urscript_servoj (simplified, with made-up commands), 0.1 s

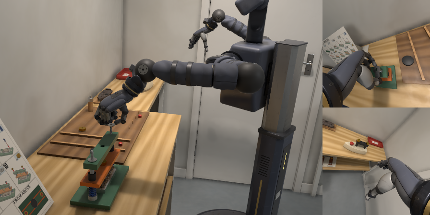R joints 90 65 -61 107 -106 88 -142, 539 -324 279, 0 0 -100, 100 1 0, 96, tips 15 -12 123, 21 106 124, 4 106 125, -13 107 122, -28 104 102. L joints 78 139 -81 113 81 -55 38, 196 678 173, 6 -5 -100, -56 -83 0, 10, tips 18 -29 107, 18 -63 108, 6 -45 64, -10 -43 57, -22 -41 53. Torso joints 673. Base. Camera -587 1397 621, 59 -74 -33, -77 -64 6
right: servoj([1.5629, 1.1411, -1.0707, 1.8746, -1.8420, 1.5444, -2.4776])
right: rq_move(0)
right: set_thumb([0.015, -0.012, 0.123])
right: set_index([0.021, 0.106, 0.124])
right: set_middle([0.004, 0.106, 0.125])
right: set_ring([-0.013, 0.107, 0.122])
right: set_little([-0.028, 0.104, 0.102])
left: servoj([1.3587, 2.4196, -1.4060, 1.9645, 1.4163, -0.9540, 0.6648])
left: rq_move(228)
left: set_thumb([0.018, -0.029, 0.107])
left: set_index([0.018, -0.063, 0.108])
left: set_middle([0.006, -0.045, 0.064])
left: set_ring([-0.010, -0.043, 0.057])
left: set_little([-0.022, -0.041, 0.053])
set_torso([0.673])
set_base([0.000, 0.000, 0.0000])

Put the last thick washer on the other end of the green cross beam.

left: servoj([1.3572, 2.4136, -1.4082, 1.9643, 1.4107, -0.9520, 0.6730])
left: rq_move(255)
left: set_thumb([0.018, -0.032, 0.105])
left: set_index([0.019, -0.058, 0.106])
left: set_little([-0.021, -0.040, 0.053])
set_base([0.000, 0.000, 0.0001])
